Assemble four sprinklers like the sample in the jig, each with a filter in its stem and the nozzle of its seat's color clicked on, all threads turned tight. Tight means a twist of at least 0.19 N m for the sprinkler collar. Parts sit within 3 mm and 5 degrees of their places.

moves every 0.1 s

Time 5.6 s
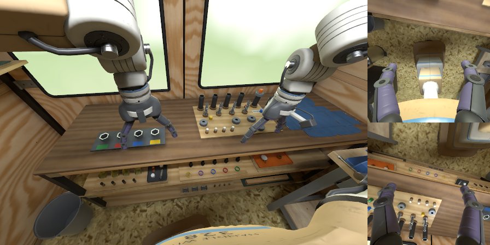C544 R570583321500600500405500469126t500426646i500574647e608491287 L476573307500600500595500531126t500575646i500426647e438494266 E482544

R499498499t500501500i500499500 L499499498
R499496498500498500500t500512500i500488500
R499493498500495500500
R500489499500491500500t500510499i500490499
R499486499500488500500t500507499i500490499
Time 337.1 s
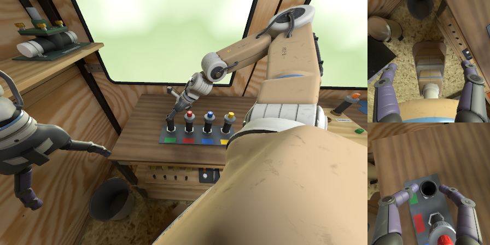C545 R485601365446582521536500593043t500470646i500529646e570516349 L438573279500600500562500579126t500575646i500426647e428494224 E448545

R517456504500506499500t500498500
R532462509500511499500
R545475513500515498500e534495476
R553487514499517498500e532492472
R555494514499519498500e527486470
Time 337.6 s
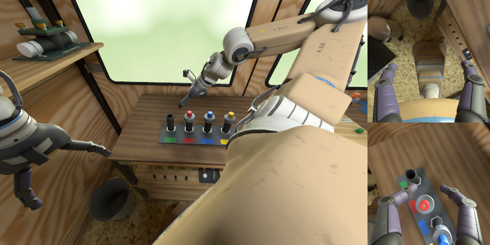C545 R504587371453582531556500583045t500469646i500530646e586511337 L438572279500600500562500579126t500575646i500426647e428494224 E448545

R556498513499519498500e523485469
R556499512500519498500
R556498510500519499500
R557498509499520499500
R556498508499519498500
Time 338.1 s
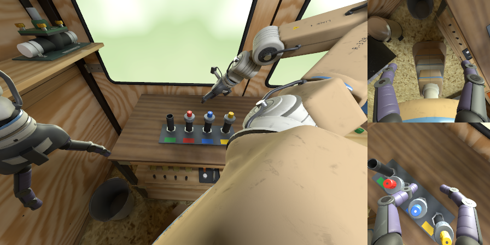C545 R533587378467584544580501559045t500469646i500530646e597504320 L438572279500600500562500579126t500575646i500426647e428494224 E448545

R555498508499519498500
R557498507499520499500
R556498506499519499500
R556498506499519499500
R556498506499520499500
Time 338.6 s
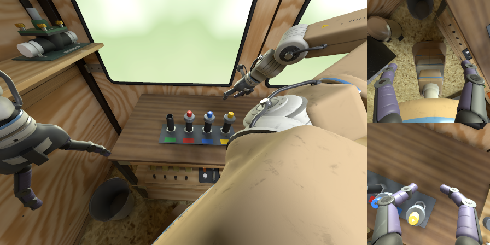C545 R563587383484585550596501528045t500469646i500530646e601501307 L437572279500600500562500579126t500575646i500426647e428494224 E448545

R555498506499520499500
R555498505499519499500
R555499505499519499500
R556498505499519499500
R555498505499520499500
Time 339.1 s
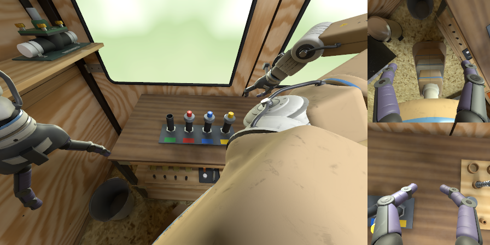C545 R593587386502586550600501494045t500469646i500530646e603501302 L437573279500600500562500579126t500575646i500426647e428494224 E448545

R557498505499520499500
R556498505499520500500
R556498506499519500500
R556498506499520499500
R556498506499520499500
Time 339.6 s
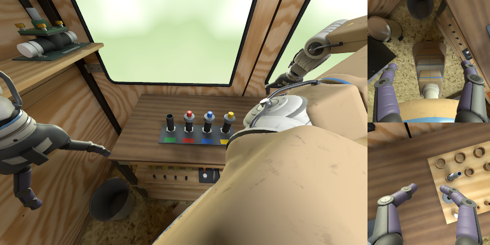C545 R622587389519588544592500460045t500469646i500530646e602503306 L437572279500600500562500579126t500575646i500426647e428494224 E448545

R555499506500519500500
R555503506500519500500
R548516504499516499500
R537527503499513499500
R520529502500508499500
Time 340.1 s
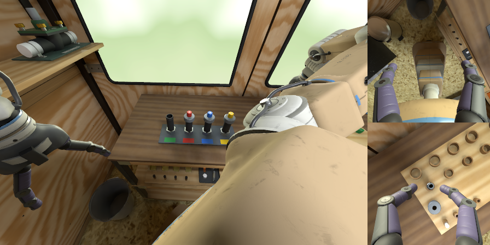C545 R646595392529589536577500436045t500469646i500530646e602512318 L437572279500600500562500579126t500575646i500426647e427494224 E448545

R507524501
R500514499
hold
hold
hold
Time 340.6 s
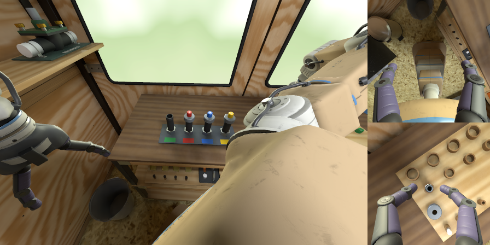C545 R647600392531588536576500435045t500469646i500530646e603516320 L437572279500600500562500579126t500575646i500426647e427494224 E448545

R500506497t500505500i500495500e503509501
R501513496
R501516497
R500513498t500504500i500495500
R500507498t500504500i500496500
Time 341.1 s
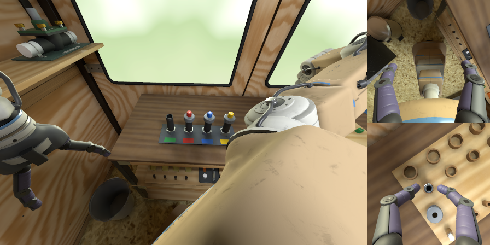C545 R647607392531588536576500435032t500475646i500524646e604520320 L437573279500600500562500579126t500575646i500426647e427494224 E448545

Rt500501500i500499500
Rt500505499i500493498
Rt500500501i500499500
Rt500505499i500493499
Rt500504500i500497501
